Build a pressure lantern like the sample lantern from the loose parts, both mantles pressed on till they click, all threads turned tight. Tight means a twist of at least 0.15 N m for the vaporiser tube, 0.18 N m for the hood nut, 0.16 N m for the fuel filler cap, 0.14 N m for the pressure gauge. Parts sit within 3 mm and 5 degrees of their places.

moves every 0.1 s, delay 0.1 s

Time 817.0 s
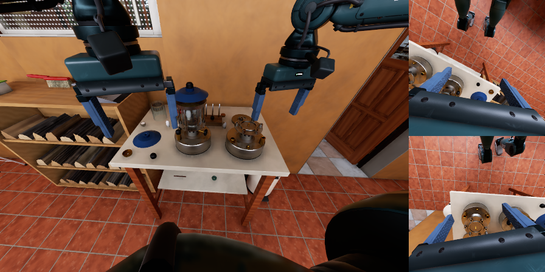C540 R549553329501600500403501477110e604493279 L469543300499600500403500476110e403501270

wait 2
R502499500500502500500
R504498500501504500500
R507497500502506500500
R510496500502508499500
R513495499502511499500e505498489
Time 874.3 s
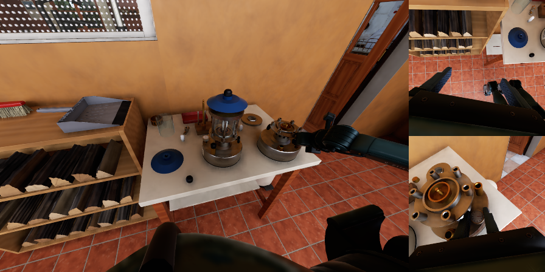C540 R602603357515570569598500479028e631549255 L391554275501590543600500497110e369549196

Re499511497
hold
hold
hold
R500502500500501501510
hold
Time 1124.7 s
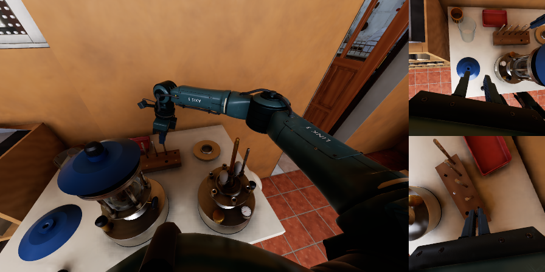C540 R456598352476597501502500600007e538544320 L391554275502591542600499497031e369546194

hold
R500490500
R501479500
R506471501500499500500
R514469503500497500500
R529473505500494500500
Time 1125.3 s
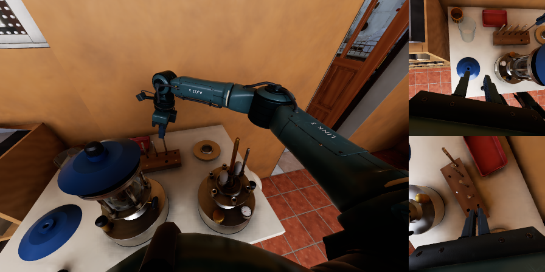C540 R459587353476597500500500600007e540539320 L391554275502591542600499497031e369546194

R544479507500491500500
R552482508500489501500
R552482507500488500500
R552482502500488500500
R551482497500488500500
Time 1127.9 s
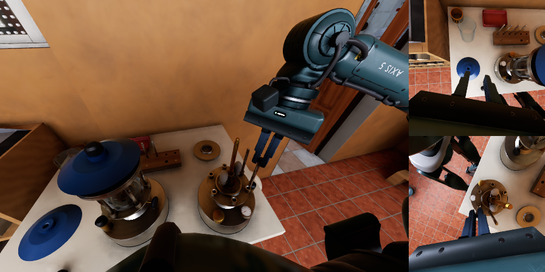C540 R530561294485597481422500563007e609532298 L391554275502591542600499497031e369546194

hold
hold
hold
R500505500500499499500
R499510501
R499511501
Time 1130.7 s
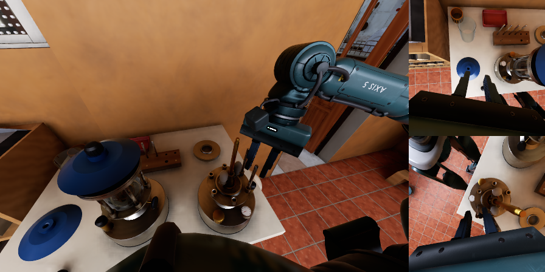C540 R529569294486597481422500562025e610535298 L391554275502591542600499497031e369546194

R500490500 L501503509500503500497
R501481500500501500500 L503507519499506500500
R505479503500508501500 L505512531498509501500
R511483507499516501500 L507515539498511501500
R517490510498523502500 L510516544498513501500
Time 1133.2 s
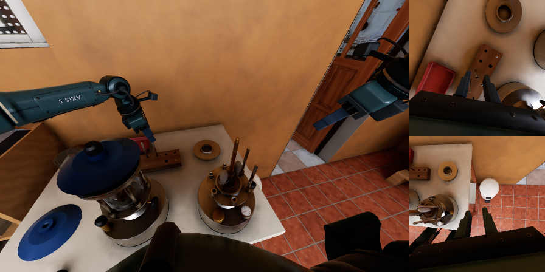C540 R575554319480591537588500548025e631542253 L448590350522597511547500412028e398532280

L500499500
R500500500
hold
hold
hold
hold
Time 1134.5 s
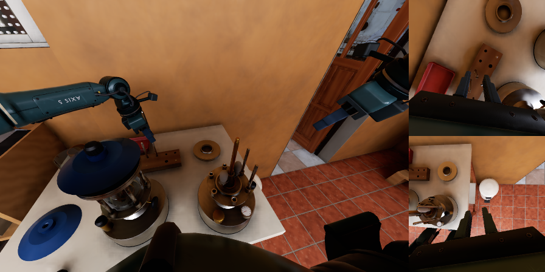C540 R575554319480591537588499548025e632542253 L447592349521597512548500412028e397533280

L499513499
L500508500
hold
hold
hold
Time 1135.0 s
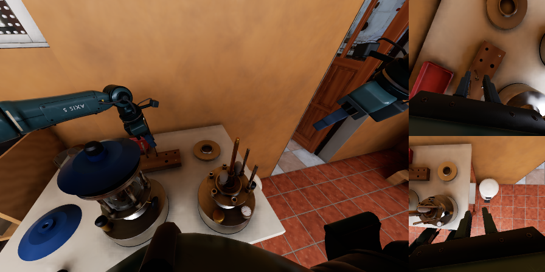C540 R575554319480591537588499548025e632542253 L447596349521597512548500412028e397535280

hold
L500500500500500500471
hold
hold
hold
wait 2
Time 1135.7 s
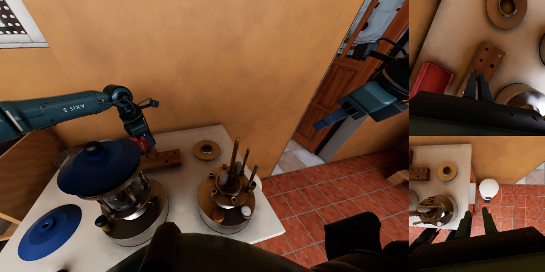C540 R575554319480591537588499548025e632542253 L447596349521597512548500412006e397535280

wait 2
L500490500
L500481500
L503472499
L508470496
L521471490500501500500
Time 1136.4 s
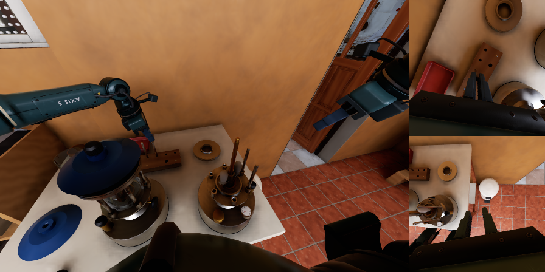C540 R575554319480591537588499548025e632542253 L448587349521597512548500412006e397530279

L534475483500503500500
L541478479e511483504
L542479479499502500500e513482504
L542480479499502500500e515484505
L543483478500503499500e517486506
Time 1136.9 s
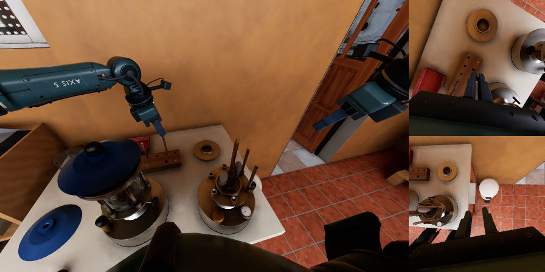C540 R575554319480591537588499548025e632542253 L467575339521597511545500410006e403522281

L544484478500503499500
L544485478500502500500
L545485477500502500500
L544485477500502500500
L544486477500502499500
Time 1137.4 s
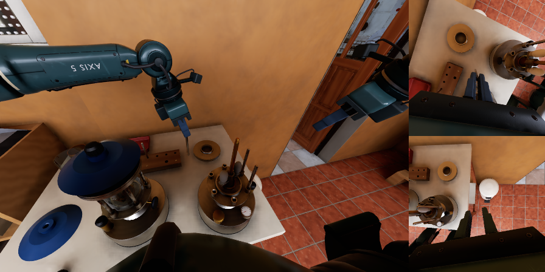C540 R575554319480591537588499548025e632542253 L490567327521597510541500409006e416514285

L544486478500502499500
L542487478500503500500
L539488480
L531493484
L521497489500501499500
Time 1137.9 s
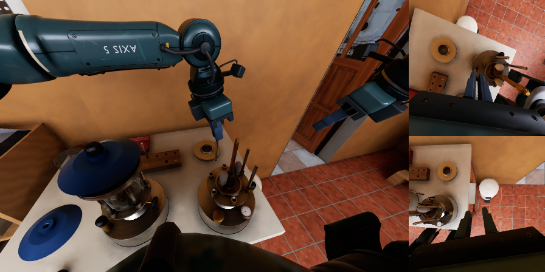C540 R575554319480591537588499548025e632542253 L512560316521597509537501407006e431509287

L510499495
hold
L500500500
hold
hold
L498505501
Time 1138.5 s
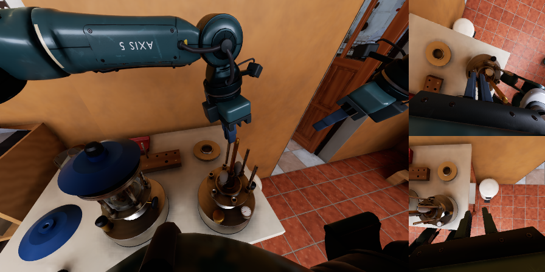C540 R575554319480591537588499548025e632542253 L516560314522597509537500407006e433509287

L496510501
L497511501
L499509501
L500506500
hold
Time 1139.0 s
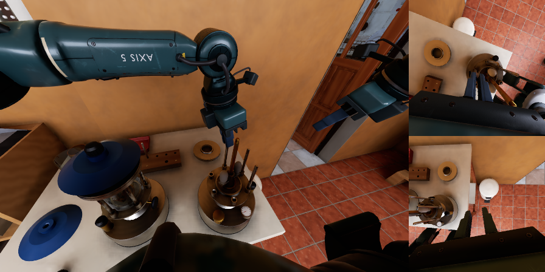C540 R575554319480591537588499548025e632542253 L515564314522597509536500407006e432511288

hold
hold
L500503500
L500505500
L500507500
L500506500
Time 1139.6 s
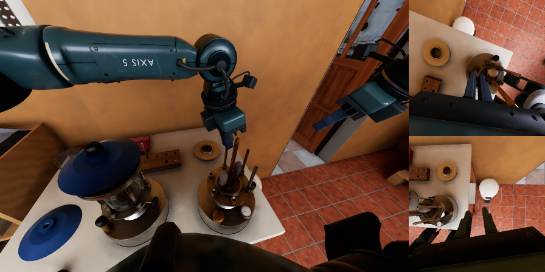C540 R575554319480591537588499548025e632542253 L515566314522597509537500407006e431512288

L500504500
hold
hold
L500502500499500500518
hold
hold
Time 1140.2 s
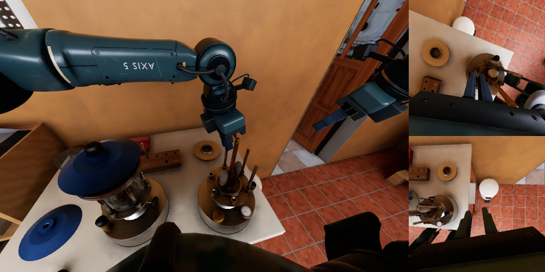C540 R575554319480591537588499548025e632542253 L515567314522597508537500407016e431512288

hold
hold
hold
L500490500500500500504
L498482501
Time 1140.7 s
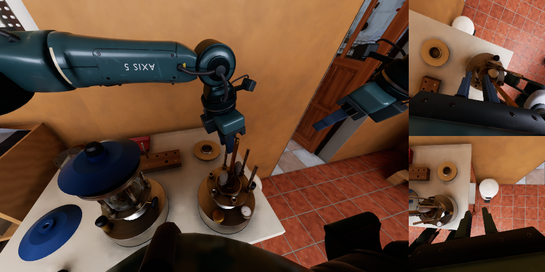C540 R575554319480591537588499548025e632542253 L515567314522597508537500407024e431512288

L487481506500497501500e494488494
L474486511499494502500
L462495516498492503500
L454504520498490504500
L451510521498489504500
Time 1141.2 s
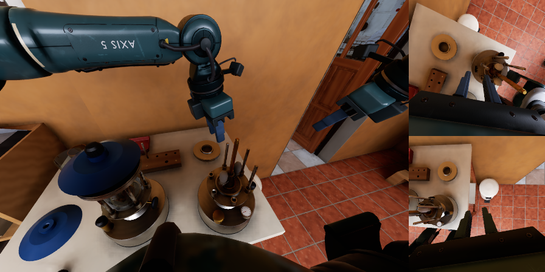C540 R575554319480591537588499548025e632542253 L503561319519598509545499411028e423509285

L451512520498489504500
L452515520498489504500
L452518520497489504500
L453520520497489503500
L454521519498489503500
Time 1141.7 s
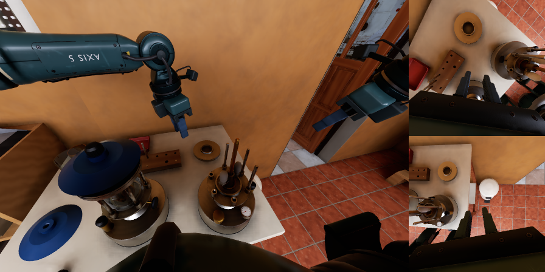C540 R575554319480591537588499548025e632542253 L477568330511599507563499422028e410514282

L455522518498490504500
L455522519497489504500
L455523519497489503500e490511498
L455524518497489503500e492510498
L458523517497490503500
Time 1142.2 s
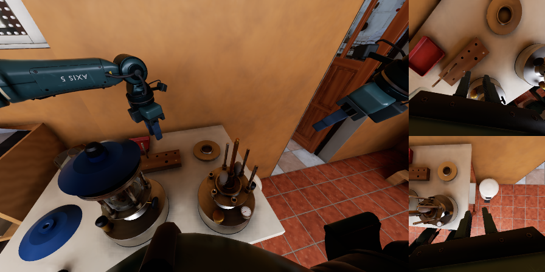C540 R575554319480591537588499548025e632542253 L453580340504600503577499436028e403521281

L462522515498491503500
L470518512499492502500
L479513508499494501500
L489506505499497501500
hold
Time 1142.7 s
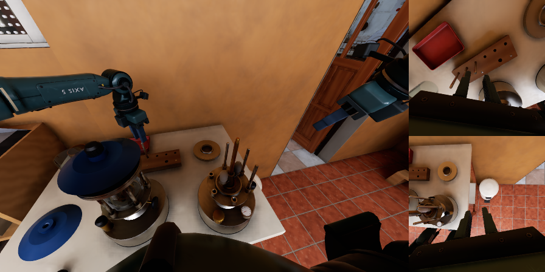C540 R575554319480591537588499548025e632542253 L437589347501600500585499448028e402526282

hold
hold
hold
L502507499
L503514499501501500500
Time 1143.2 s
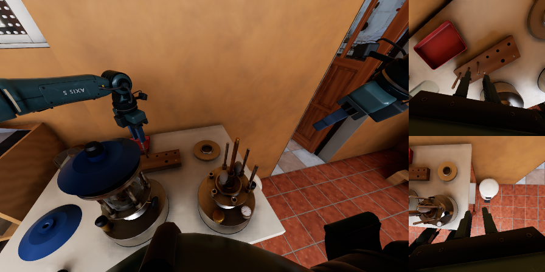C540 R575554319480591537588499548025e632542253 L437590347500600500585500448028e402526282

L502518499
L501516500
L501510500
hold
L500500500
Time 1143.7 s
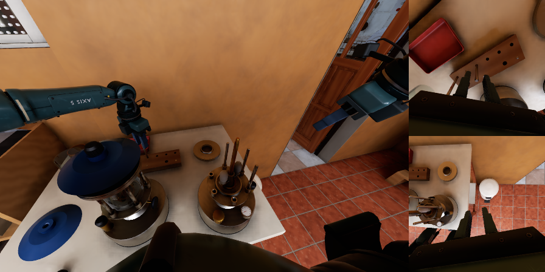C540 R575554319480591537588499548025e632542253 L437597347500600500585500447028e402529282

hold
hold
hold
L500500500500500500471
hold
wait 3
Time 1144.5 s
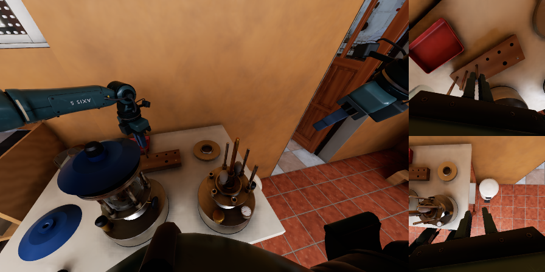C540 R575554319480591537588499548025e632542253 L437597347500600500585500447007e402529282

hold
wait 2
L500489500
L501478500
L503469498
L508466494500499500500
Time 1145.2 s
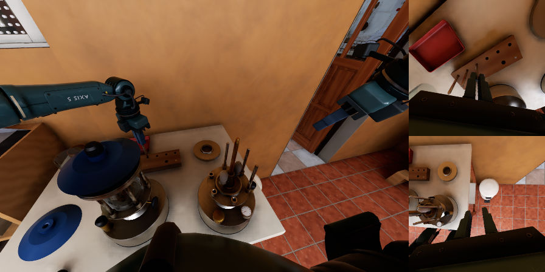C540 R575554319480591537588499548025e632542253 L438591346500600501585500447007e402525281

L518462487
L527462480500499500500
L532462477499498500500
L533462477499498500500e510474495
L534463476
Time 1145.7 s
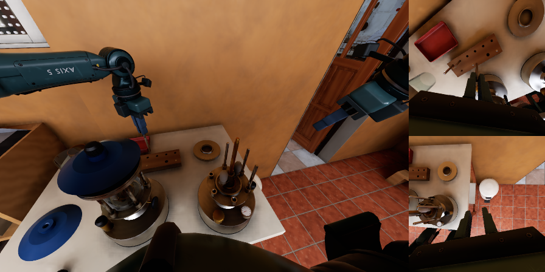C540 R575554319480591537588499548025e632542253 L450571338500600500586500450007e404513279

L535465475500498500500
L536467474
L537469473
L538471472499499499500
L539473472499498499500
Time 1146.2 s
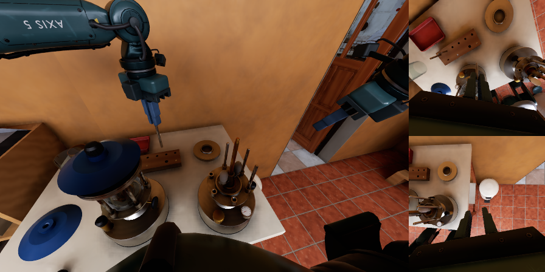C540 R575554319480591537588499548025e632542253 L469553323500600501587501451007e412502277

L540474471500498500500
L541475471500498500500
L540475471
L540476471500499499500e528480494
L540477471500498500500
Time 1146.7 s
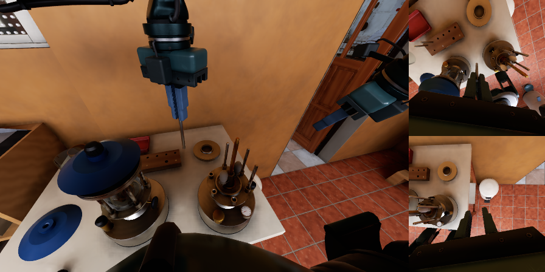C540 R575554319480591537588499548025e632542253 L490539308500600501589501454007e425492274

L541480470
L541491470499498499500
L541505470500498499500
L534524476500498500500
L525539482500498500500
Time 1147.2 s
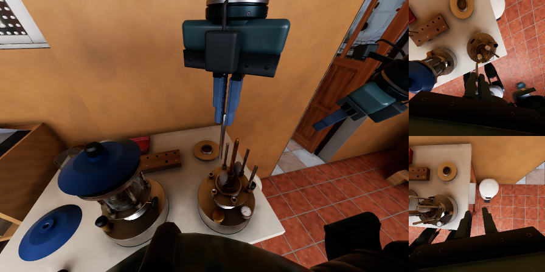C540 R575554319480591537588499548025e632542253 L512536292500600501591501458007e441487273

L515548489499498499500
L509548493
L505538495500499500500e506507506
L504526497e506503502
L502513499
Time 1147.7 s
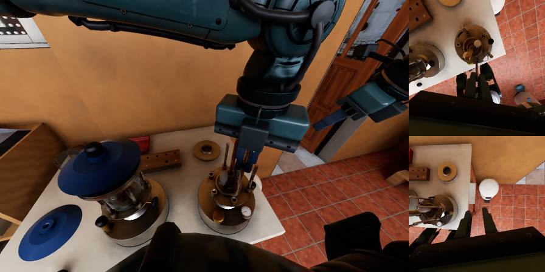C540 R575554319480591537588499548025e632542253 L518558287499600500592501460007e446491276

L500504500
hold
hold
hold
L499505500500499499500
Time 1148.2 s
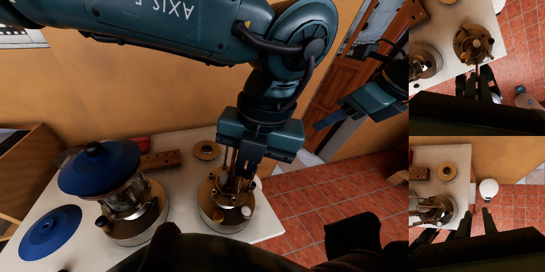C540 R575554319480591537588499548025e632542253 L518560287500600500592501460007e446492277

L499511500501499499500
L499513500
L500510500
L500506500
hold
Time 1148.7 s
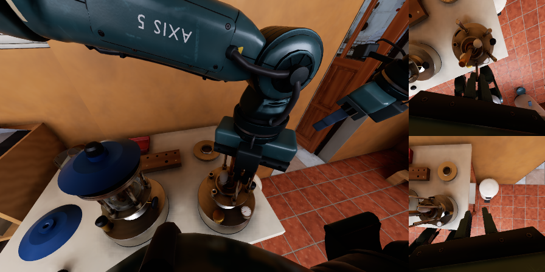C540 R575554319480591537588499548025e632542253 L518565287500600501592500461007e446493278

hold
hold
L501502500
L501505500
L500507500
L500506500
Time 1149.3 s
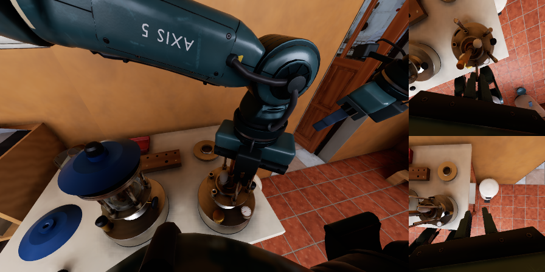C540 R575554319480591537588499548025e632542253 L518567287500600501592500461007e447493278

L500504500
hold
hold
L500502500500500500518
hold
hold
